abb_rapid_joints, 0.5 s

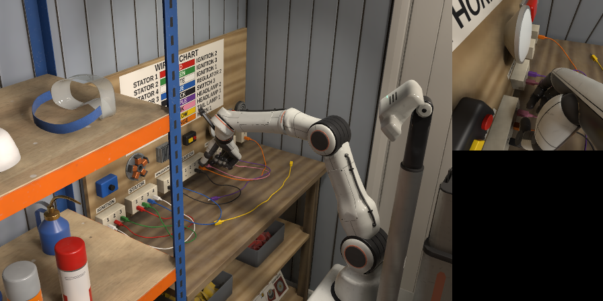R joints 9 21 85 -42 60 95, 756 -161 54, 49 22 -85, -8 -95 -29, 9, tips 25 44 155, 25 87 156, 9 62 105, -14 57 93, -31 56 84. Torso joints 276. Base. Camera -291 1284 1011, 50 -74 -45, -83 -56 1
MoveAbsJ [8.6,20.9,85.4,-42.4,60.5,95.5], vmax, fine, tool0;
g_MoveTo 9.3;
Set_thumb [25.0,44.0,154.7];
Set_index [25.1,87.4,156.3];
Set_middle [8.8,61.8,104.7];
Set_ring [-14.3,57.2,93.5];
Set_little [-30.6,55.6,83.6];
Set_torso [276.5];
Set_base [0.0,0.0,0.0];

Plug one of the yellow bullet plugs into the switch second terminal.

MoveAbsJ [9.9,3.5,102.6,-33.0,50.5,74.0], vmax, fine, tool0;
g_MoveTo 5.8;
Set_thumb [24.3,47.0,155.2];
Set_index [24.8,86.6,156.7];
Set_middle [8.9,61.7,104.3];
Set_ring [-14.3,57.0,93.5];
Set_little [-30.3,55.4,84.2];
